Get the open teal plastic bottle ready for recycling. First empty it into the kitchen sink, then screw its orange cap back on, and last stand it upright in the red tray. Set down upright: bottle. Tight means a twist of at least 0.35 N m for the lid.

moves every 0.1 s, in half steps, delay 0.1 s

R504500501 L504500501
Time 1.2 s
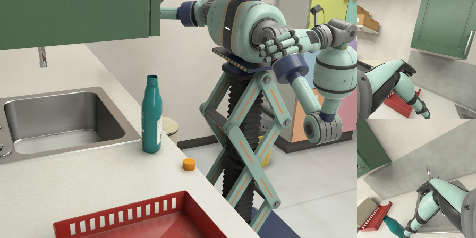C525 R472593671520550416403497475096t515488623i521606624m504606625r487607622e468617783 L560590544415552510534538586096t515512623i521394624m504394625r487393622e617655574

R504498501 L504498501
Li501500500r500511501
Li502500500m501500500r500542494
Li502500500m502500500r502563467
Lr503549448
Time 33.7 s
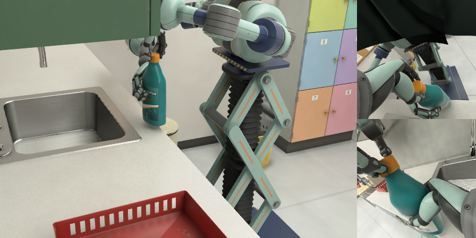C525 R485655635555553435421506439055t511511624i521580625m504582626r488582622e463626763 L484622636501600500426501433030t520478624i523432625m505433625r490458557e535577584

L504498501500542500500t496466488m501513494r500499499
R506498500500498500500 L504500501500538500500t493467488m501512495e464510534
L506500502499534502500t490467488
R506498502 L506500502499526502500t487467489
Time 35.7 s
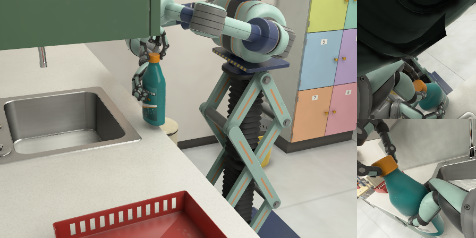C525 R485655635554552434421505439055t513511625i520580625m503581625r488581621e463627764 L484621636501600499404501471030t523477624i523431626m505434625r490457556e528578591

R508500501503496499500t503518498i500491499m500495499r500498500 L504502499499498502500
Rt499500500i500499500m500499500r500499500 L504502499499490502500
R508500501t499500500i500501500m500501500r500501500 L506500502500484500500e494506504
Rt499500500 L506500502500484500500t487467488i499516495
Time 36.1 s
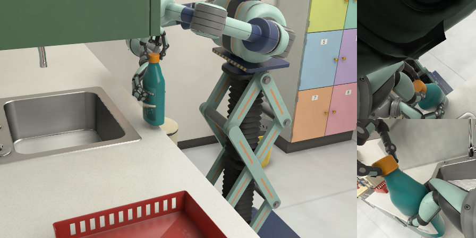C525 R485655634554553434421506439061t513507625i520583625m503583625r488581622e463627763 L484622636502600499407501463031t511477624i524432625m506430626r490457556e529578590

Rt500501500i500498500m500501500r500502500 L504498501499484502500t493469489m500517494
Ri500498500r500502500 L503498503499484502500t498470490i499514496m500518493
R508502503500498500500t500498500i500501500m500504500r500505500 L503496503499490502500t501470490
Rt500496499i501504500m501508499r500508500 Lt504469490i498511497
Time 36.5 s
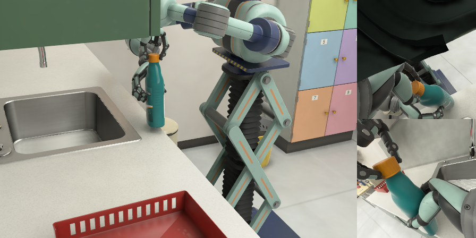C525 R485655635555553435421506439065t514506625i520586625m503585626r488583621e463626764 L484622636502600499412501453030t504477623i525435625m508429626r490457556e531578588

R502496505t501493499i501508500m501511499r500510500 Lt506469490
R496490511t501492500i501511500m501510500r499511500 Lt509469490
R487480525t501492500i501513499m500509500r499510500 Lt511469490m497518493
R476470536t501492500i501511498m500509500r500509500 L504496499501498503500
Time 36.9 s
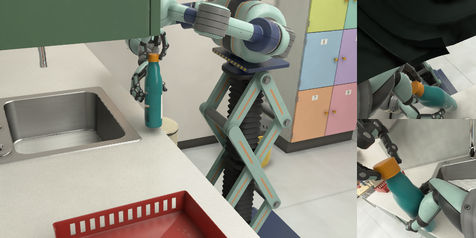C525 R484654636555553435422506438085t514497624i521598625m504597625r488596622e463624766 L484622636501600499412501453029t502476623i525436625m509429626r490457556e531578588

R465460549t500495500i500503500m500505500r500506500e501428539 L506494489502490501500t513469491i497511497
R460454558t500498500r500503500 L506492472500478500500t513469490i497512496
R457450561m500499500 L509488446499458502500e529506468
R461452556500498500500i500498501 L511484423499438502500e549504452
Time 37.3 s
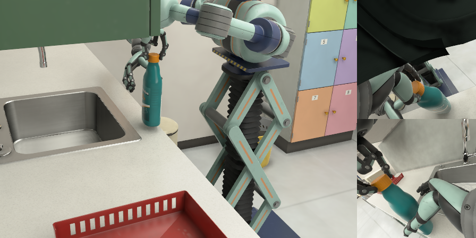C525 R475645647555553435422506438096t515491624i521604625m504603625r488603622e465609778 L484621632501600499417501444031t509477624i525434625m507429626r490457556e536578583

R472462541 L513476398501418503500t509468489i497514495e571508439
R487476525 L514472384501406503500e582508438
R500490513 L515474376502402501500e586508446
L514474380500402500500e583506458
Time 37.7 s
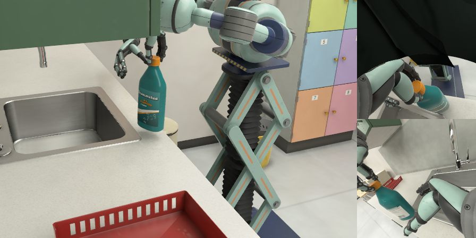C525 R468639655555553436422506438096t515491624i521602625m504602625r487603622e468600785 L486617611500600500464500407031t514477624i525433625m507430625r490457556e557578569

L514474380500400500500e576508466
R509502499 L514472380500402500500e573508475
L514472380500402500500e564506483
L516472380500402500500e555502488
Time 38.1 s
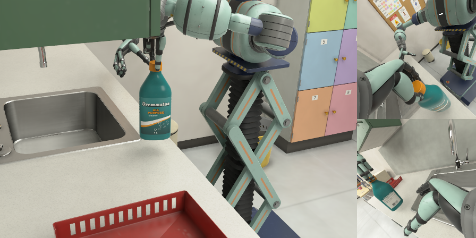C525 R468639655556553436422506438096t515491624i521602625m504602625r487603622e468600784 L488612585500600500534500406031t515478624i525433625m507431625r490457556e578579562

L516472380500402500500e547500494
L514474380498402499500e534494500
L513474381498402499500t505467488
L513472383497402501500
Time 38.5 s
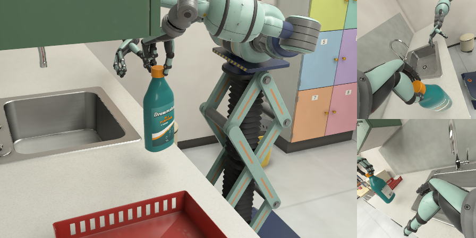C525 R468639655556553436422506438096t515491624i521602625m504602625r487603622e468600784 L490607556500600501592500460031t515477624i525433625m507431625r490457556e591579560

L514476386497406501500
L516480387497410501500
L519486388497416503500
L520492392495422502500e467492503
